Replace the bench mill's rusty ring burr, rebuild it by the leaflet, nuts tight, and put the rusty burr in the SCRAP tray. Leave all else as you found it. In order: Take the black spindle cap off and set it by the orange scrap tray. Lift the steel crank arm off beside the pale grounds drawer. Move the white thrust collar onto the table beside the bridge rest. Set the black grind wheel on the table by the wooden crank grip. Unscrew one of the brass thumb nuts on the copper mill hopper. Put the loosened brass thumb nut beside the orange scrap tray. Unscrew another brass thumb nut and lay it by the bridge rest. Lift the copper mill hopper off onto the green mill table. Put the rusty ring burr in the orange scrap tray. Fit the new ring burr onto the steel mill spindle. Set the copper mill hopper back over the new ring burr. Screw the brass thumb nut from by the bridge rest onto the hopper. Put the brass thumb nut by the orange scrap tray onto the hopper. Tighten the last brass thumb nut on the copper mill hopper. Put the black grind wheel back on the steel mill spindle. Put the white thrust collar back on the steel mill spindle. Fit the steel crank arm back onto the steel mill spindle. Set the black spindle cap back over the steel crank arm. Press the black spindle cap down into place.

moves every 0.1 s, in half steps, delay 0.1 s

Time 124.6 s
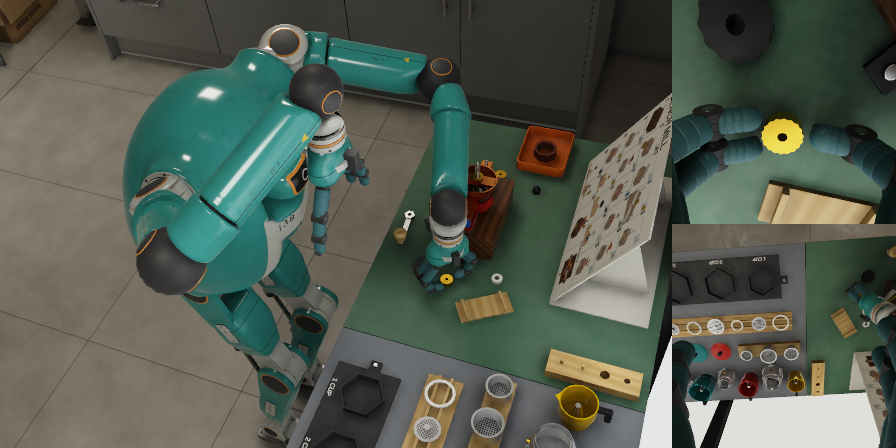C548 R477717452501600500540500592126t500425646i512574647m488574647e423694415 L521835499498600499593503536028t500525629i512480630m488480630e525757572

Lt500496500i500504500m500505500
Lt500496500i500504500m500505500
Lt500496500i500504500m500505500
Lt500501500i500500501m500501500
Lt500498498i500501499m500502498
Lt500495497i500503498m500504497
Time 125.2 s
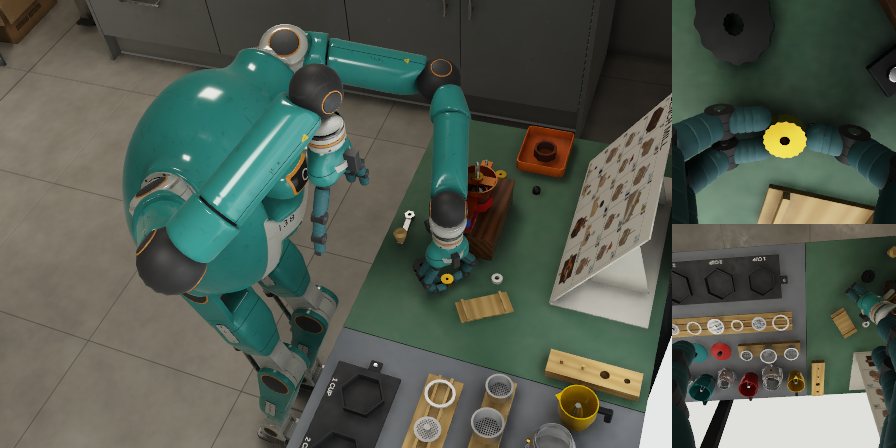C548 R477717452501600500540500592126t500425646i512574647m488574647e423694415 L521834499498600499593502536020t500522630i512484631m488485631e525757572

Lt500493496i500504497m500505497
Lt500494497i500504498
Lt500493498i500505498m500506498
Lt500494498
L500498500
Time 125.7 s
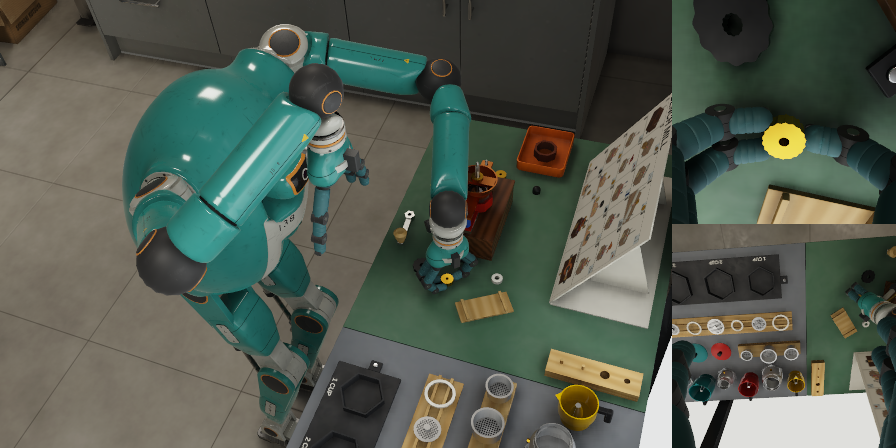C548 R477717452501600500540500592126t500425646i512574647m488574647e423694415 L521835499498600499593502537018t500520629i512485630m488485630e525757572

L500488500500502500500
L500474500500506500500
L500458502500514500500
L500446502500522500500
L505432503500528500500
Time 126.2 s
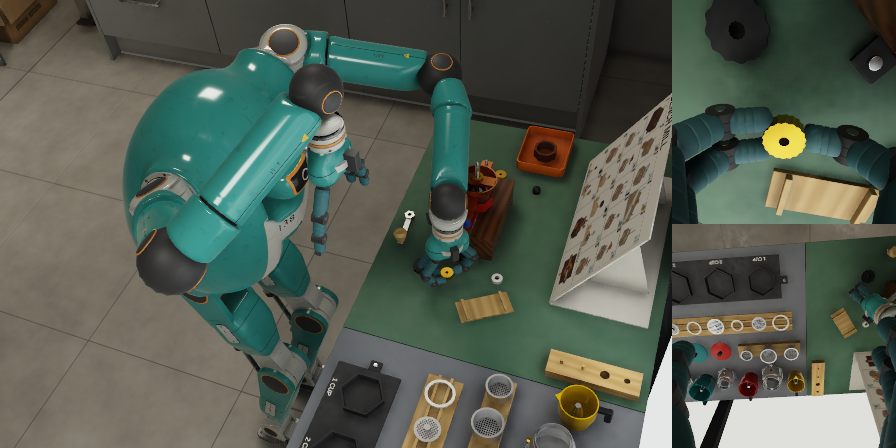C548 R477717452501600500540500592126t500425646i512574647m488574647e423694415 L521828499498600499596502529018t500520629i512485630m488485631e526754573

L506424509500532502500
L509420515500532502500
L511420518500534500500
L515422526500534500500
L518428533500534500500
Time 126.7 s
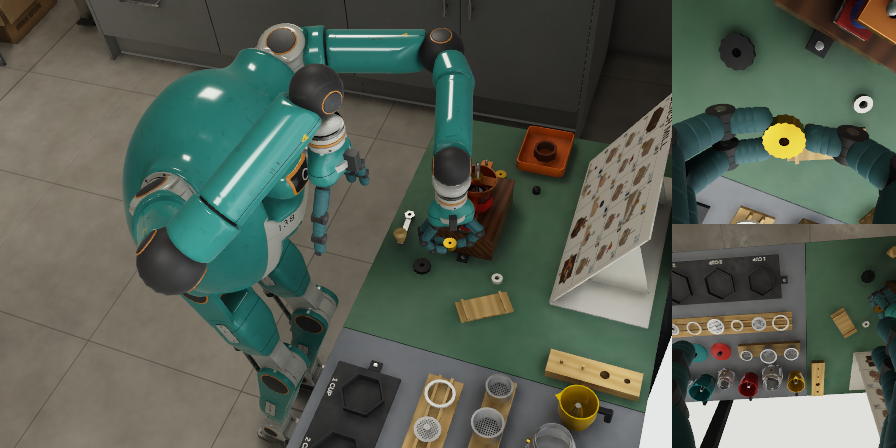C548 R477717452501600500540500592126t500425646i512574647m488574647e423694415 L524807503497600500600503499018t500520629i512485630m488485631e527742577

L526438544500534500500
L532452555502532500500e499468549
L535474559500530500500e498478553
L532498555500528500500
L521514539500522502500
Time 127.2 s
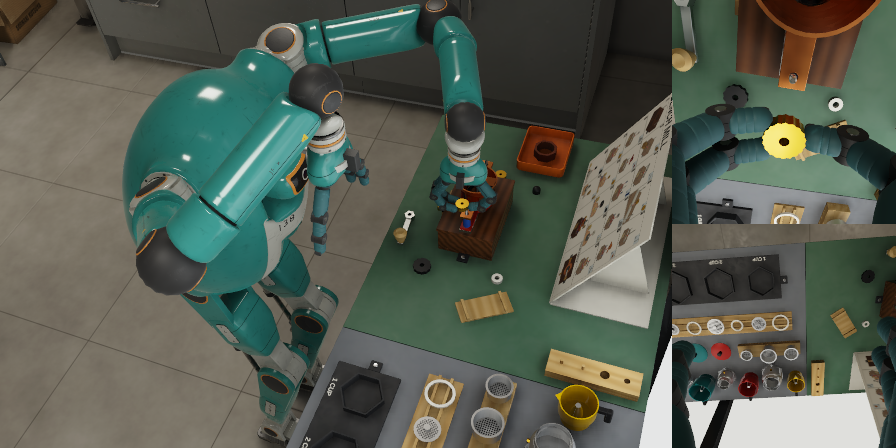C548 R477717452501600500540500592126t500425646i512574647m488574647e423694415 L532794517498600501595502469018t500520629i512485630m488485631e527733589

L512518520500514500500
L505514507502506500500
hold
hold
hold
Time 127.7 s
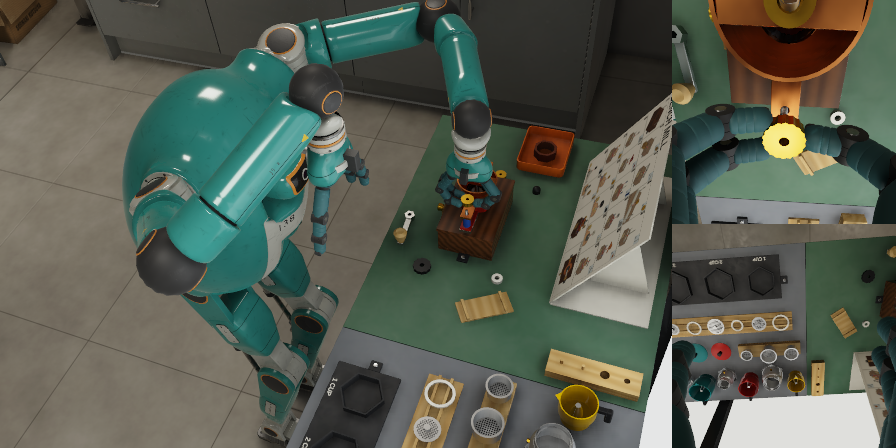C548 R477717452501600500540500592126t500425646i512574647m488574647e423694415 L534797521497600502592503460018t500520629i512485630m488485631e527735594

L500512500498500500500
L498524500496500503500
L498524500
L500516500
L500514500
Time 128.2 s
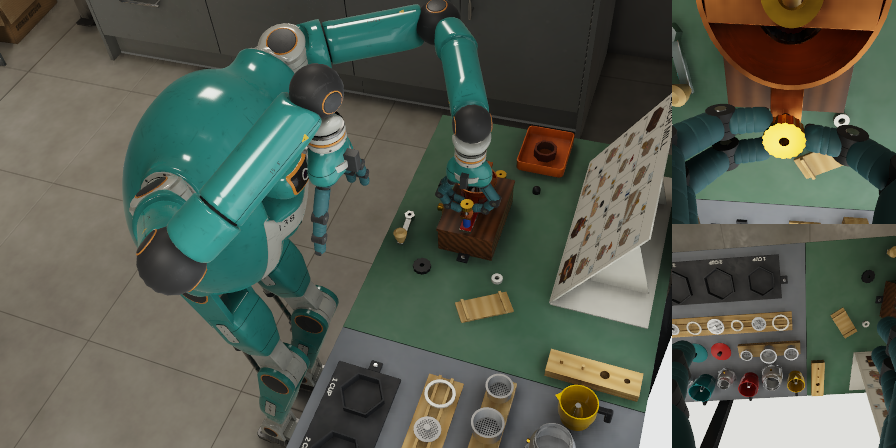C548 R477717452501600500540500592126t500425646i512574647m488574647e423694415 L534801521496600500592504460018t500520629i512485630m488485631e527737595

L500514500
L500510500
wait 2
Lt500496498i500504499m500505497
Lt500499499i500501499m500502499
Lt500501500i500499500m500499500
Lt500502500i500498500m500498500
Lt500503500i500497500m500497500
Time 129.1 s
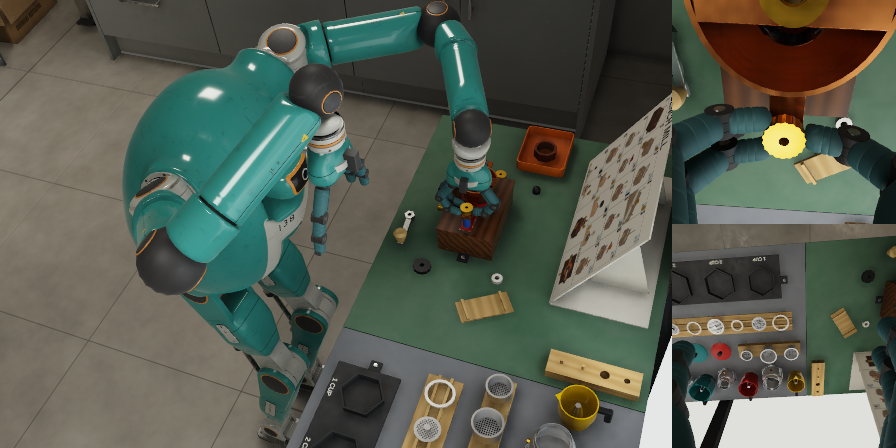C548 R477717452501600500540500592126t500425646i512574647m488574647e423694415 L534804521496600500592503460020t500521629i512483630m488484631e527738595

hold
Lt500501500
Lt500499500
L497500494i500499500m500498500
L490500469499500496500
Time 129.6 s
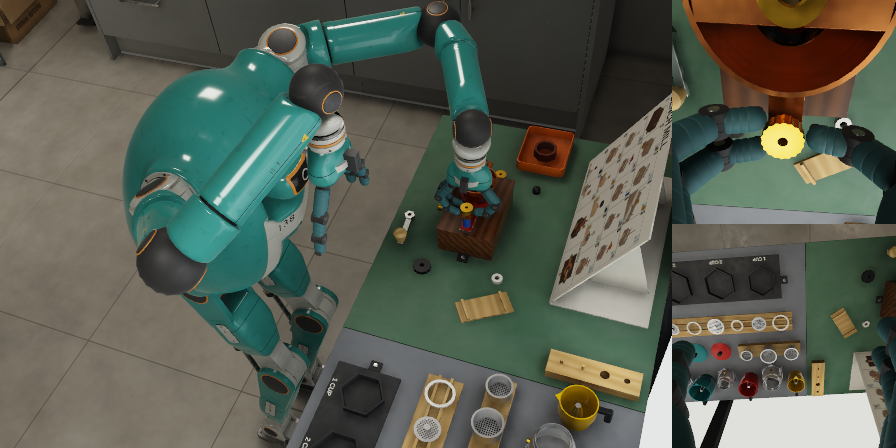C548 R477717452501600500540500592126t500425646i512574647m488574647e423694415 L534804521496600500592503460025t500523629i512481630m488481631e527738595

L487500450501500492500
L504500477
L526500522500500498500
L538500552
L538502562i500505499
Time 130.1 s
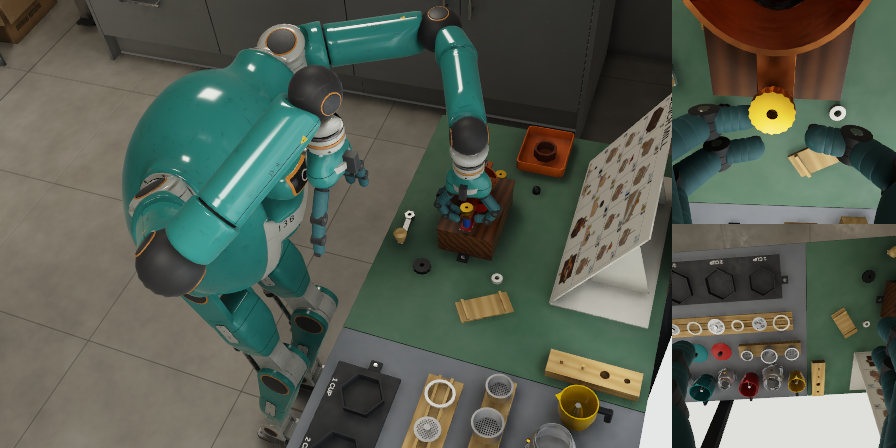C548 R476717452501600500540500592126t500425646i512574647m488574647e423694415 L535804517500600500592500460029t500522629i512473632m488480631e528739591

L507502548i500508498
L479502530i500503499m500508497
L468500494
L473500464i500499500m500502499
L472500458m500500501
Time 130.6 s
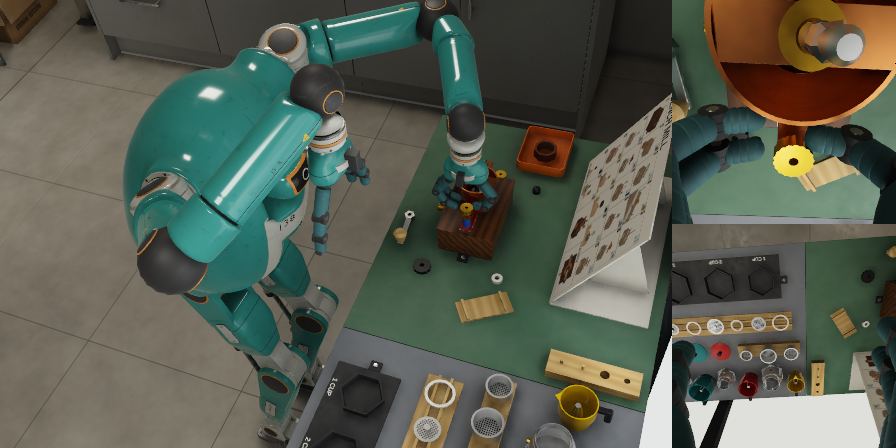C548 R477717452501600500540500592126t500425646i512574647m488574647e423694415 L534804524500600500592500461026t500523629i512481630m488480630e527738599

L468500461t500497500
L492500459t500494499
L525500459t500494499
L535500492t500498499
L529502533e498492531
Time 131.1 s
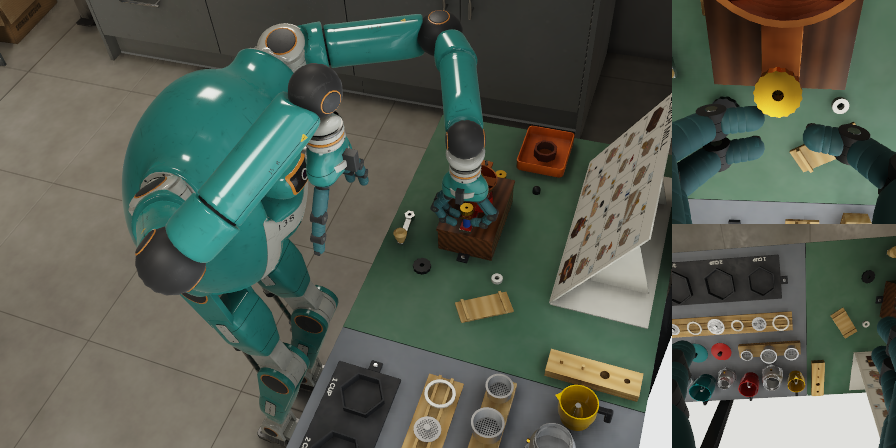C548 R477717452501600500540500592126t500425646i512574647m488574647e423694415 L533804513500600500592500460024t500521630i512480630m488480631e528739588

L531500557t500501500
L534502565i500507499
L507504550i500509498m500501499
L481504530i500504499m500508497
L468500494i500501500
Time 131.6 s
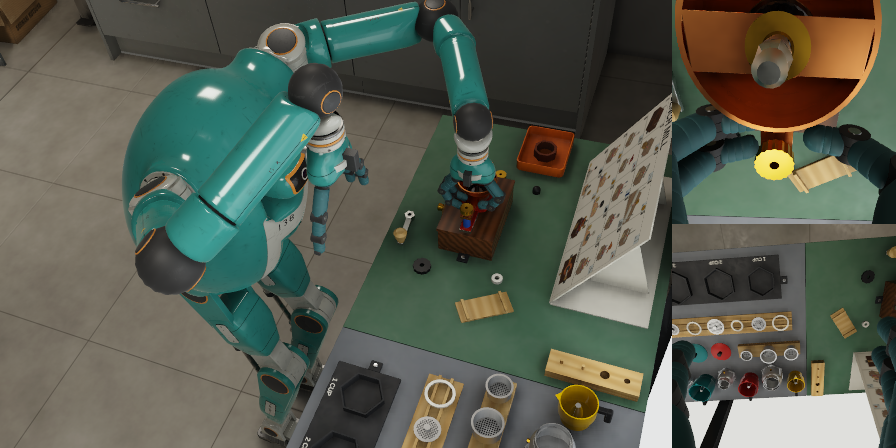C548 R477717452501600500540500592126t500425646i512574647m488574647e423694415 L537804526500600500592500460026t500521629i512480631m488477631e527738599

L471498467i500499500m500502499
L472500460
L468502461m500499501
L490502457t500494498
L523500457
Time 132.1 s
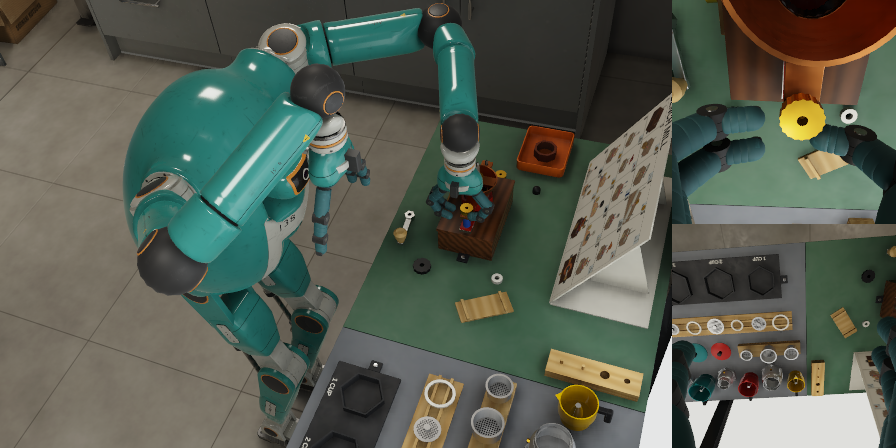C548 R477717452501600500540500592126t500425646i512574647m488574647e423694415 L530804517500600500592500460027t500524630i512480631m488480630e527738593

L535500492t500498499
L530500533t500501500
L531500557t500501500
L534502565
L507502550i500509497
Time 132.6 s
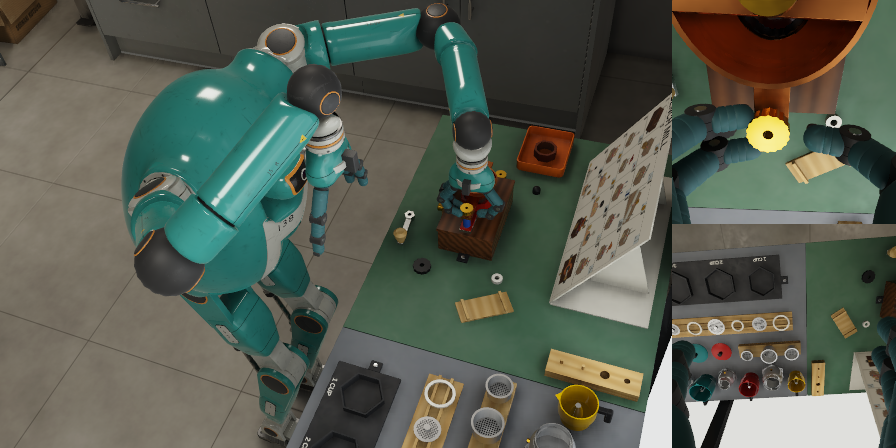C548 R476717452501600500540500592126t500425646i512574647m488574647e423694415 L537803520500600500592500460030t500521629i512475632m488475632e527739593

L479502530i500504499m500508498
L468500494i500501500
L471500465m500502499e504496469
L472500458
L468500461i500499500
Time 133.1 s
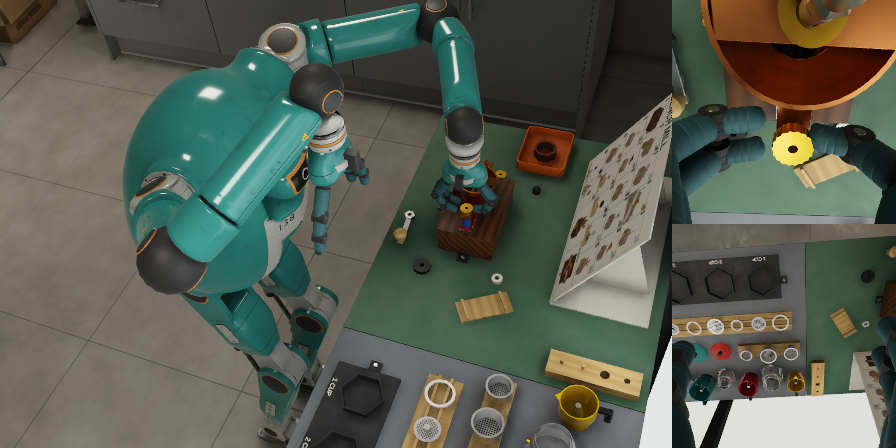C548 R477717452501600500540500592126t500425646i512574647m488574647e423694415 L533803521501600500592499461028t500526631i512480630m488480630e527738597

L492502459t500494498m500499500
L523500459
L533500492t500498500
L530502533t500500501
L531500557t500501500
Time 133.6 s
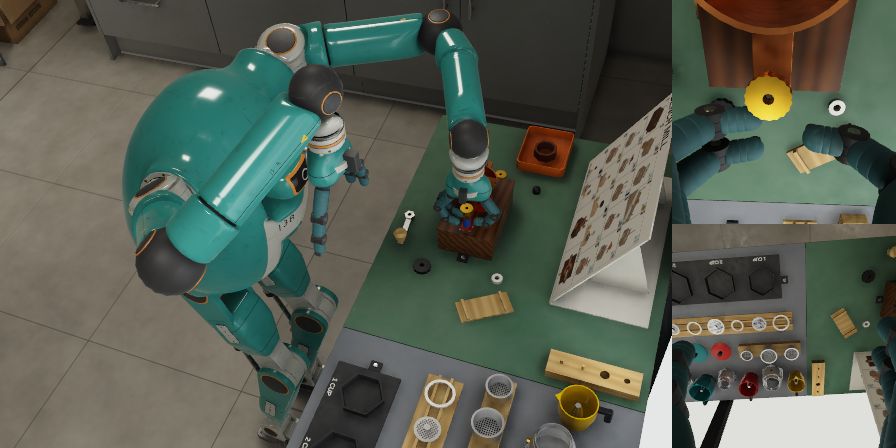C548 R477717452501600500540500592126t500425646i512574647m488574647e423694415 L534804514499600500592500460026t500521629i512476631m488479630e528739588

L534502565t500501500i500506499
L507502548i500508498
L481504530m500508498
L468502494i500501500
L471498467m500502500
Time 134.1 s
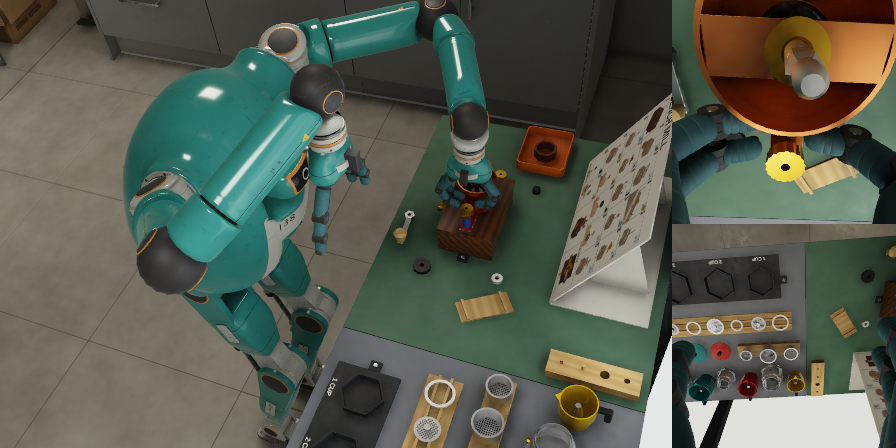C548 R477717452501600500540500592126t500425646i512574647m488574647e423694415 L535804526500600500592500460025t500522629i512480630m488479630e526738600

L472498460i500499500
L468500461t500497499
L492502457t500494498
L523500457t500494498
L533500492t500498499
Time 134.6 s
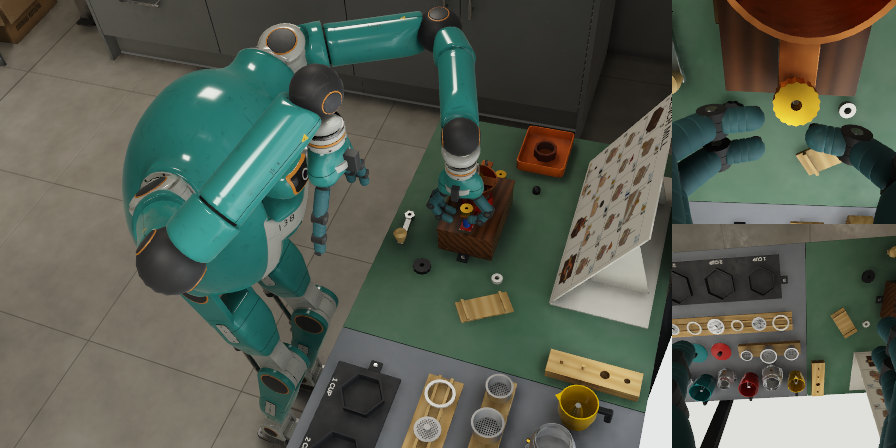C548 R477717452501600500540500592126t500425646i512574647m488574647e423694415 L531804515500600500592500460025t500522630i512480631m488480631e528739591

L530500533
L531500557t500501500
L534502563i500507498
L507502550i500509498e494488546
L481502530i500503499
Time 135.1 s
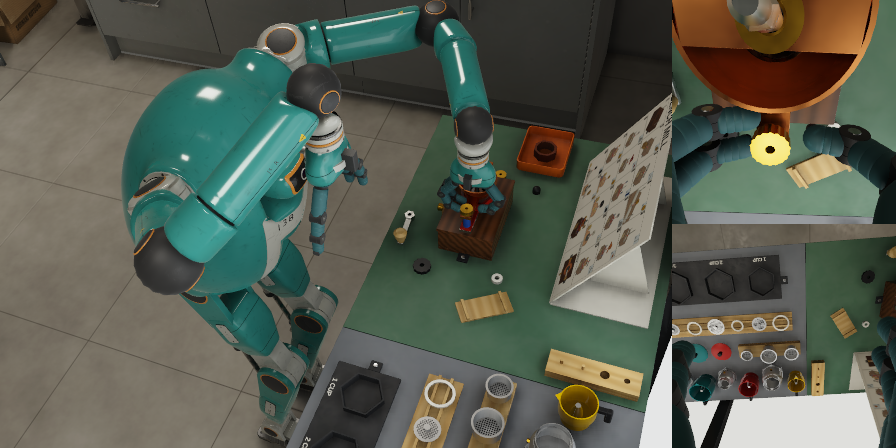C548 R476717452501600500540500592126t500425646i512574647m488574647e423694415 L538804524500600500592500460028t500521629i512479631m488474632e527739596

L468502494m500505498
L471500467i500499500m500501499
L472500460
L468500461
L492500457t500494498
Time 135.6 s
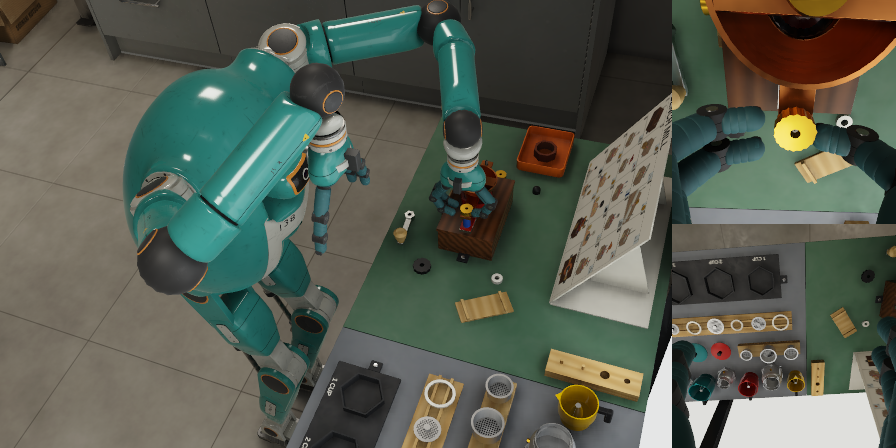C548 R477717452501600500540500592126t500425646i512574647m488574647e423694415 L531804519500600500592500461029t500526631i512480630m488480630e527738595

L523500457
L533500492t500498500
L530502533t500500501
L531502559
L534502565t500501500
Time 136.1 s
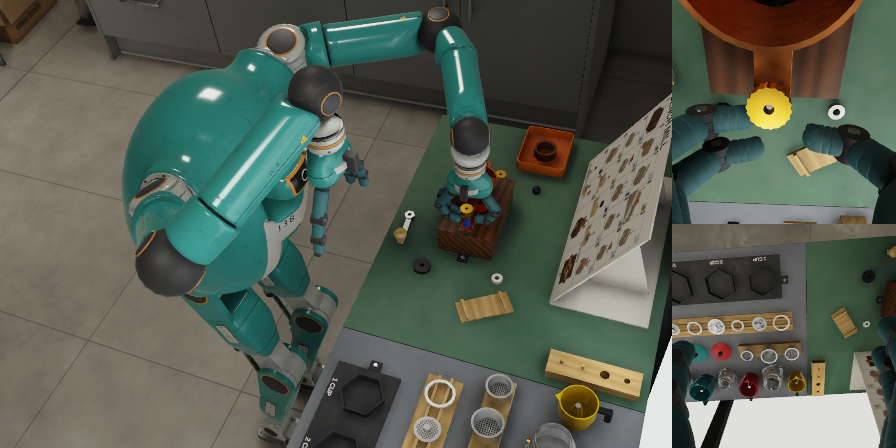C548 R476717452501600500540500592126t500425646i512574647m488574647e423694415 L535804517500600500592501460028t500521630i512472632m488480630e528739590

L507502552i500509498
L481504532i500504499m500508499
L468500494i500501500m500505499
L471498465m500502500
L472498458i500499500
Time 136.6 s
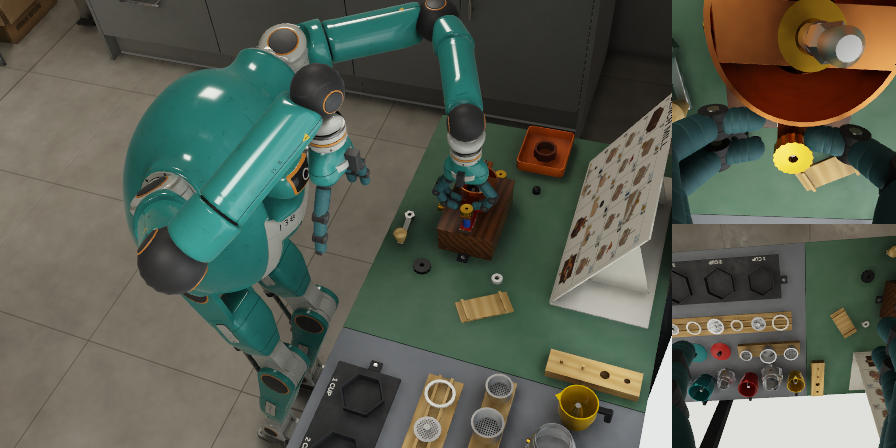C548 R477717452501600500540500592126t500425646i512574647m488574647e423694415 L533804523501600500592499461027t500524630i512480630m488480631e527738597

L465500464t500497499m500499500
L474502482t500494498
L489500496t500493498
Lt500495498
hold
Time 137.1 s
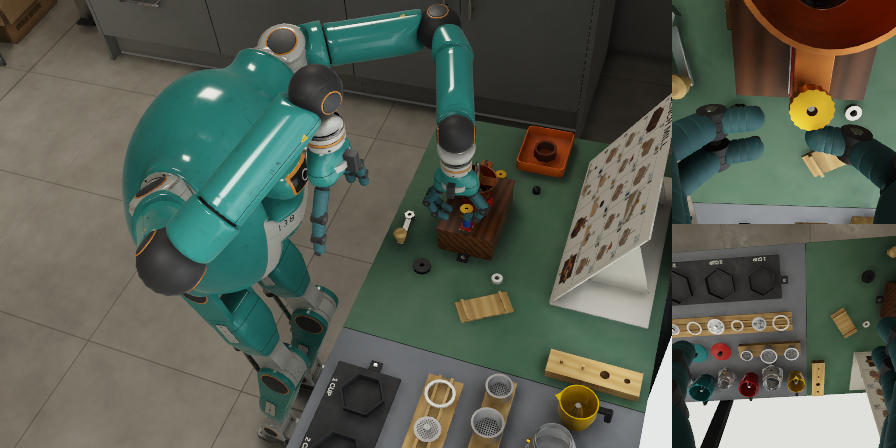C548 R477717452501600500540500592126t500425646i512574647m488574647e423694415 L529804518500600500592500460026t500522630i512480631m488479631e527739593

L502502498
L515500481t500497499
L528500466
L533500492t500501500
L534500530t500502501
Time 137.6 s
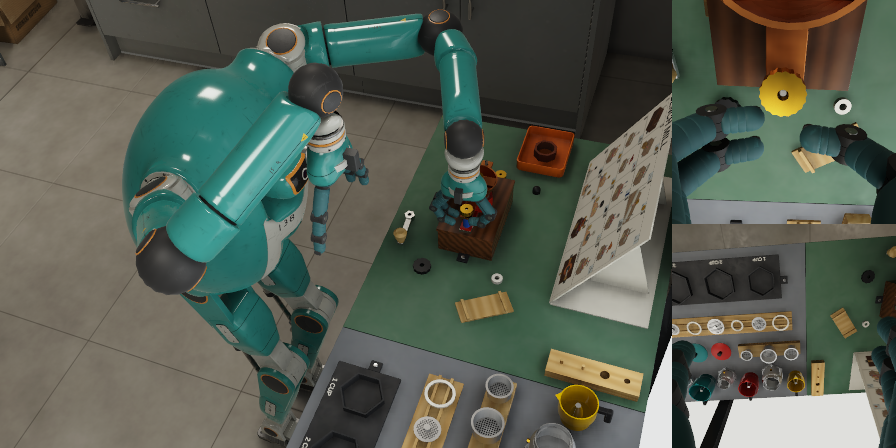C548 R477717452501600500540500592126t500425646i512574647m488574647e423694415 L533804513500600500592500460022t500519629i512480631m488479631e528739588

L536500554e495490548
L540500562
L515502550t500501500i500509497
L492506534m500509497
L475502495i500501500m500509497
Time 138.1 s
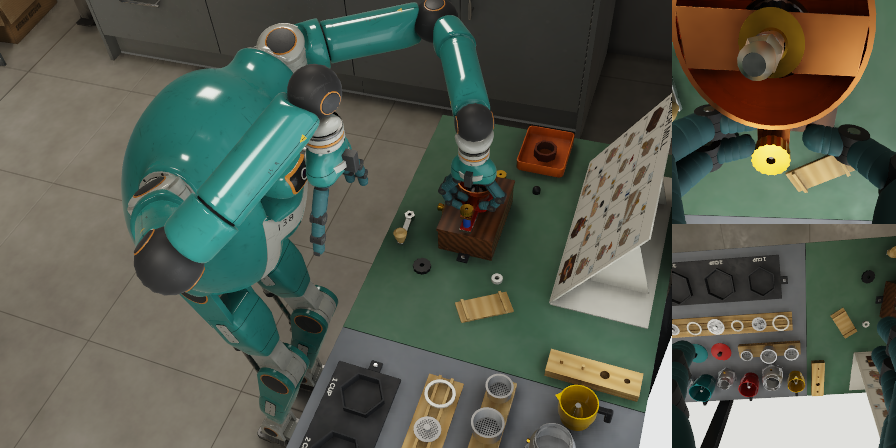C548 R477717452501600500540500592126t500425646i512574647m488574647e423694415 L538804525500600500592500461026t500521629i512480630m488476632e527738598

L468498467m500503499
L462498460
L463500464m500499501
L488502459
L523500459t500495498
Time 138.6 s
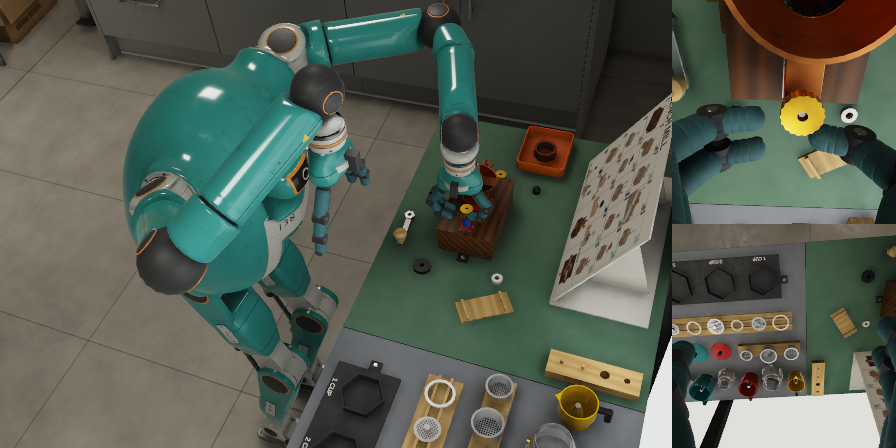C548 R477717452501600500540500592126t500425646i512574647m488574647e423694415 L530804517500600500592500460026t500523630i512480631m488480630e527738593

L535500492t500498500
L530502533t500500501
L531502559t500501501
L539504578t500501500
L513502561i500509497
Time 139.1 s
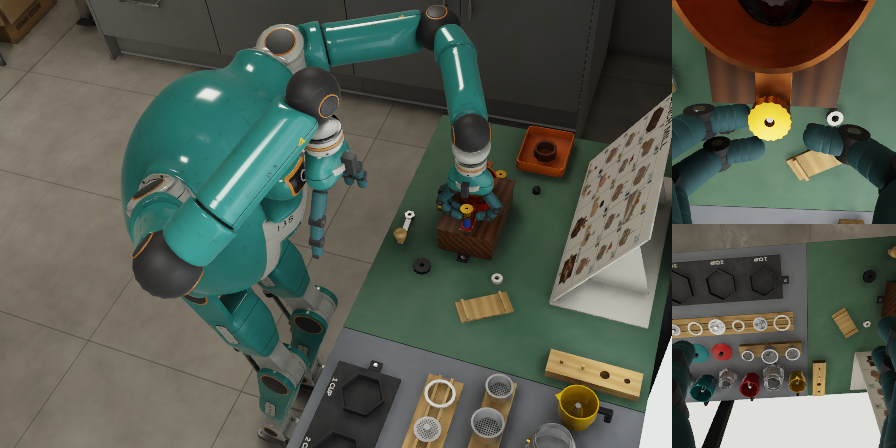C548 R476717451501600500540499592126t500425646i512574647m488574647e423694415 L536803519500600499592500461028t500521630i512472633m488479631e527739592

L489504553i500509497
L480504522i500504498m500503498
L475500472i500501500
L472500458i500499501
L468500457t500498499m500499500e504496465
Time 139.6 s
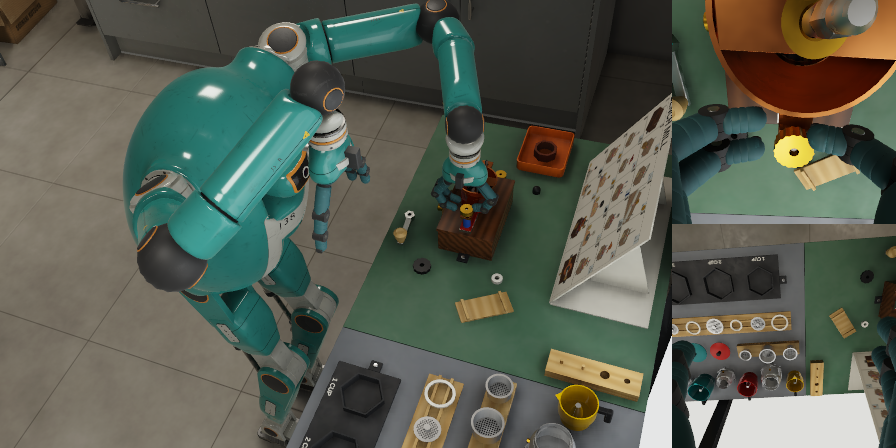C548 R477717453501600499540500592126t500425646i512574647m488574647e423694415 L533804523501600500592500461028t500525631i512481630m488480630e527739598

L486500470t500494498i500499500m500499500
L514498487t500493498
L524500510t500498499
L521502527500494500500
L512502522500468500500t500501500
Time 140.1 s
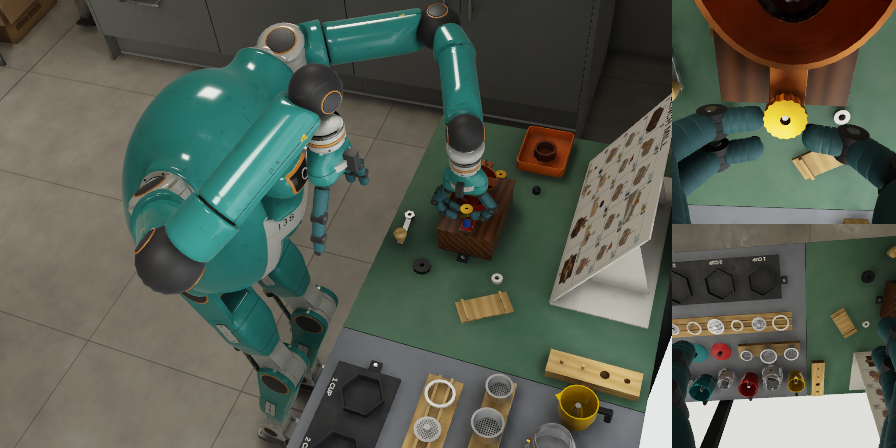C548 R477717452501600500540500592126t500425646i512574647m488574647e423694415 L533804519500600500592500461024t500521629i512479631m488479630e527738592

L504502509500440500500
L500502502500426500500
L500500500500424500500
L500500500500424500500
L500500502500430500500
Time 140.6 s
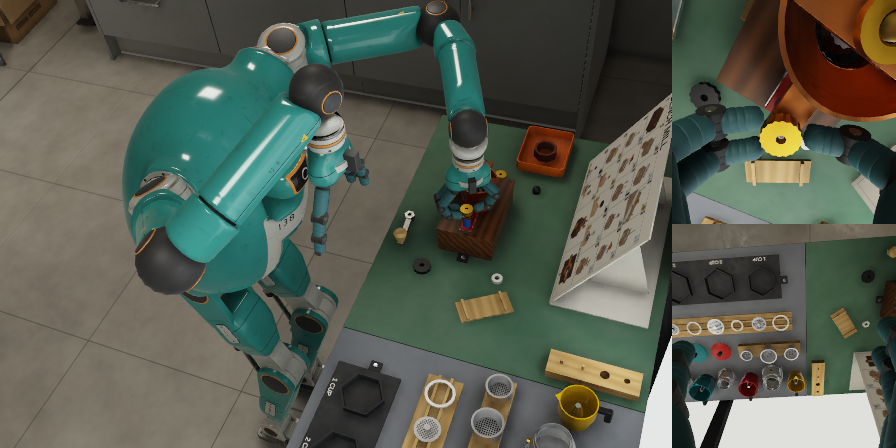C548 R477717452501600500540500592126t500425646i512574647m488574647e423694415 L535804521500600500598500519025t500521629i512479630m488479630e527738595

L500500502500456500500
L500500500500484500500
hold
hold
hold
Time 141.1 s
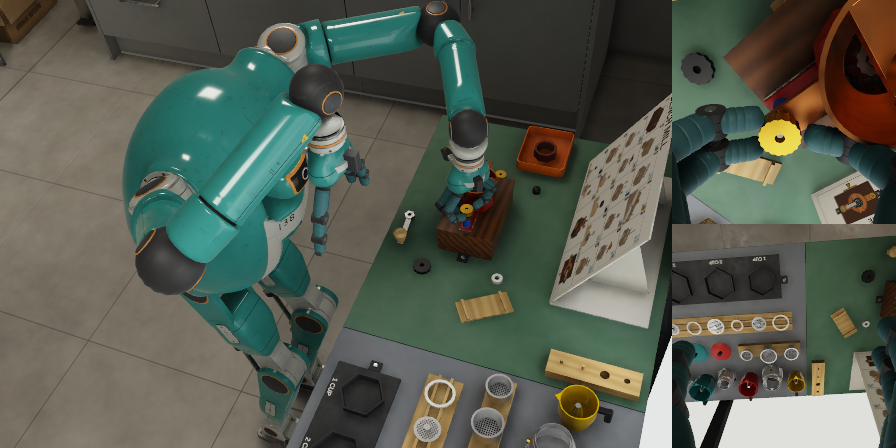C548 R477717452501600500540500592126t500425646i512574647m488574647e423694415 L535804521500600500589500545025t500522629i512479630m488479630e527739595

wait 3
Lt500500501
hold
hold
Lt500495500i500505500m500505500
hold
Lt500495499i500505500m500505500
Lt500500498i500501499m500501499
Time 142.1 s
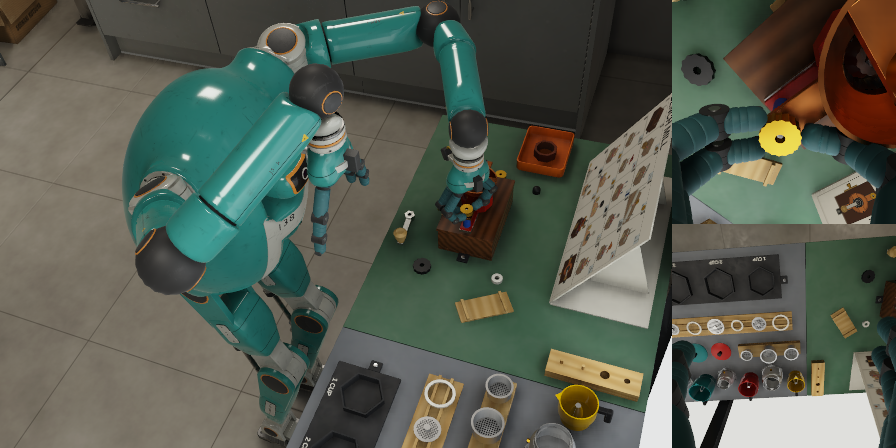C548 R477717452501600500540500592126t500425646i512574647m488574647e423694415 L535804521500600500590500544020t500519630i512482631m488481631e527739595

Lt500492494i500507496m500508496
Lt500484489i500514492m500514492
L500498502500510500500t500480487i500517490m500517490
L500498500500544500500t500482488i500516491m500516491
L500498500500574500500t500481489i500517492m500517492
L500498500500586498500e500494500
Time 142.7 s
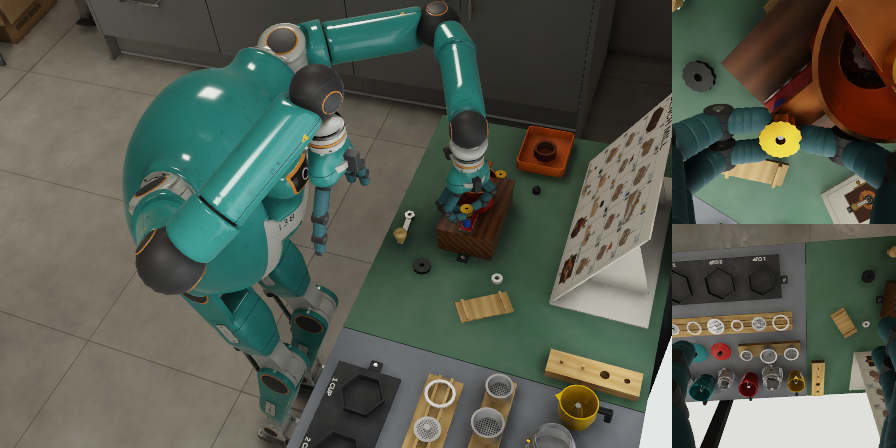C548 R477717452501600500540500592126t500425646i512574647m488574647e423694415 L535804521500600500595500531016t500517628i512484629m488484629e527739595

L500498500498582498500
L500500500500466502500
L498502502502434502500
hold
hold
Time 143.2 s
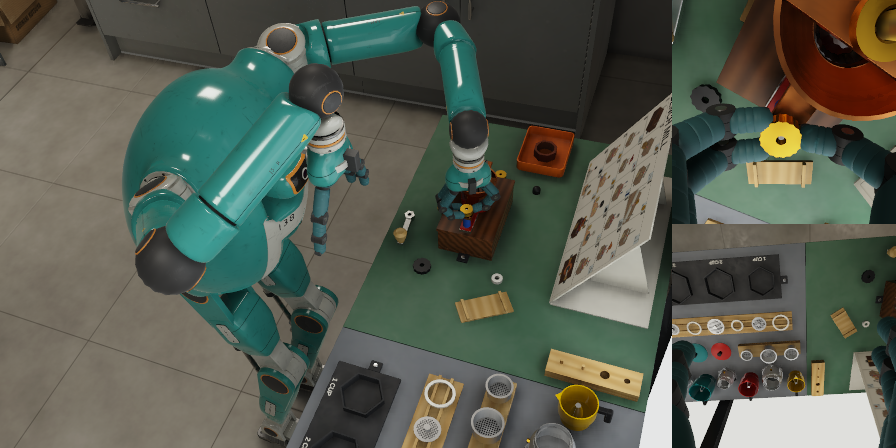C548 R477717452501600500540500592126t500425646i512574647m488574647e423694415 L534804521500600500599500514015t500517629i512485630m488484630e527738595

hold
Lt500490494i500508496m500509496
Lt500499500i500501500m500501500
Lt500501500i500499500m500499500
Lt500502500i500498500m500498500
Lt500503500i500497500m500497500
Lt500504500i500495500m500496500
Lt500504500i500495500m500496500
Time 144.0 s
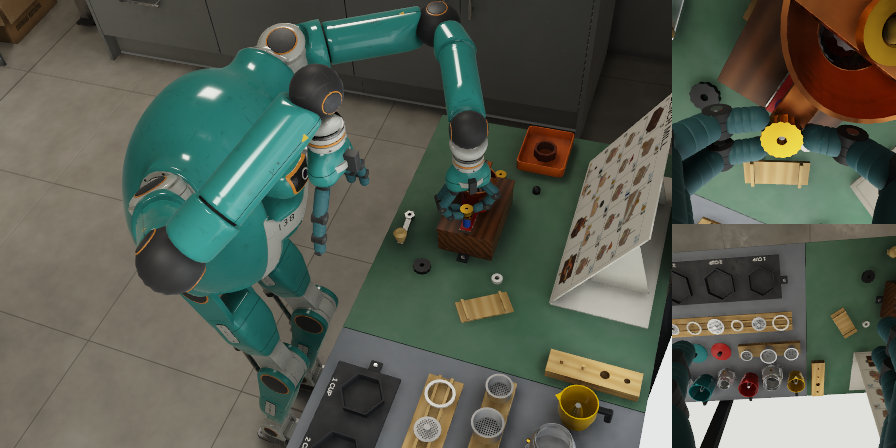C548 R477717452501600500540500592126t500425646i512574647m488574647e423694415 L534804521499600500599500514021t500520629i512482630m488481631e527738595

Lt500502500
Li500499500m500499500
hold
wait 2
L500478500t500508501i500492500m500492500
L503456504500502500500t500510501i500490500m500490500
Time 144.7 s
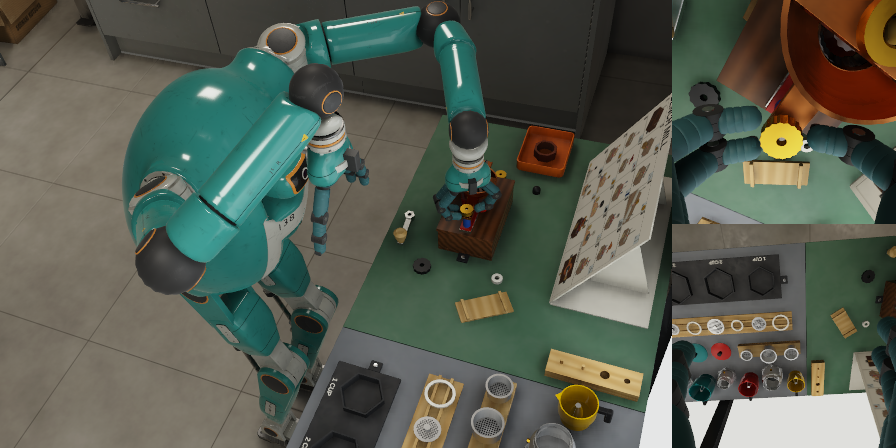C548 R477717452501600500540500592126t500425646i512574647m488574647e423694415 L534804521499600500599501514029t500524629i512478630m488478631e527739595

L509438517500508500500
L516432534500516500500
L529444560500518502500t500501499
L539466580500520502500
L543490590500520502500
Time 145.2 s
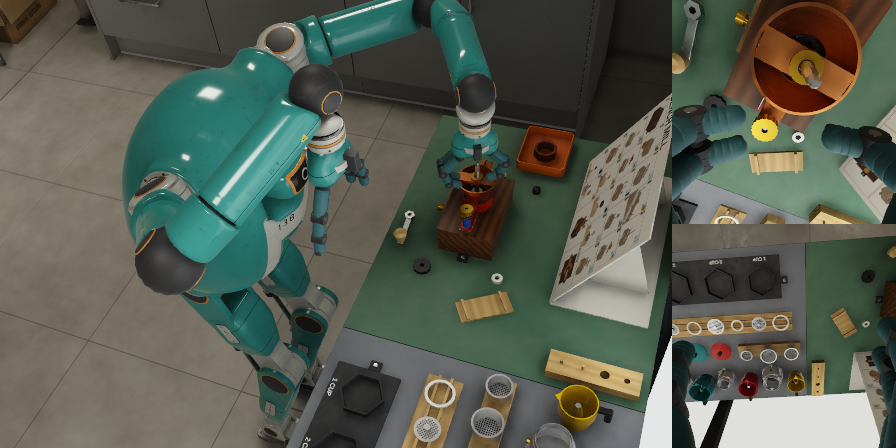C548 R477717452501600500540500592126t500425646i512574647m488574647e423694415 L540789531499600500600501503048t500533630i512468631m488468631e525731602

L543508592500520500500
L543526590500520500500
L542538584500520500500
L539550580500520500500
L536560575500520500500
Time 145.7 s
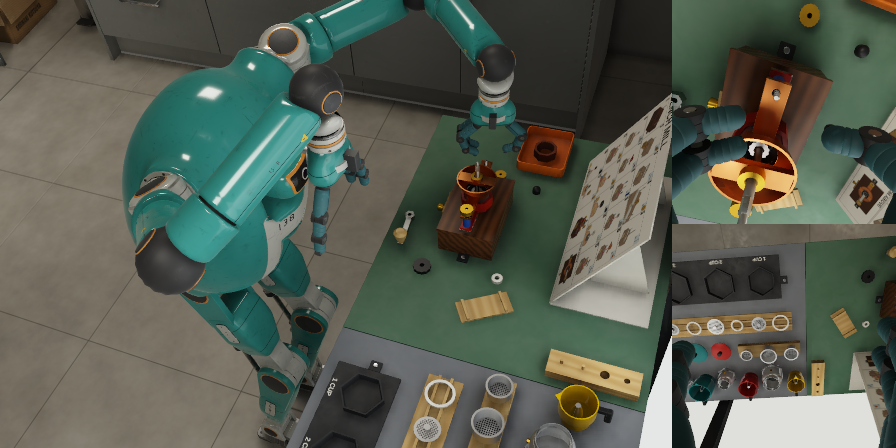C548 R477717452501600500540500592126t500425646i512574647m488574647e423694415 L551794555499600500599501483048t500533629i512468631m488468631e519732621

L532572565500520500500
L529580556500520500500
L522584543500518500500
L515580528500516500500
L507564515500512500500
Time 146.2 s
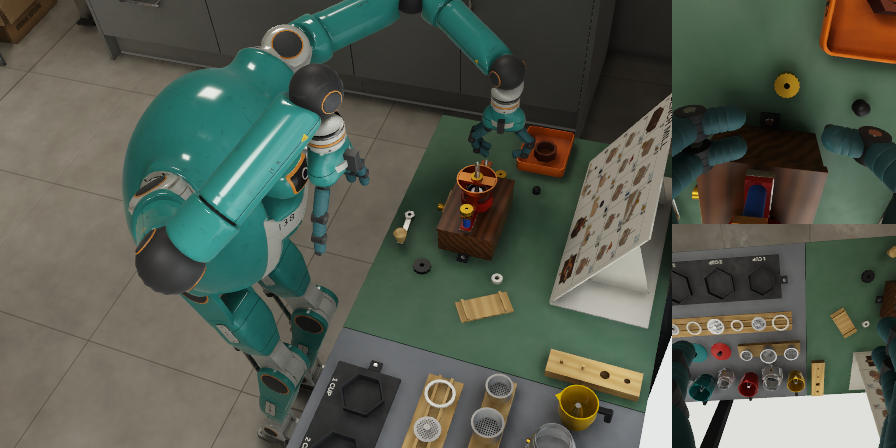C548 R477717452501600500540500592126t500425646i512574647m488574647e423694415 L559817571498600501593503464048t500533629i512468631m488468631e516741628

L501544506500508500500e503512495
L500522500
L500506500
hold
L500500500
R500500500 L500502500t500496500i500504500m500504500
L500516498500502500500i500505500m500505500
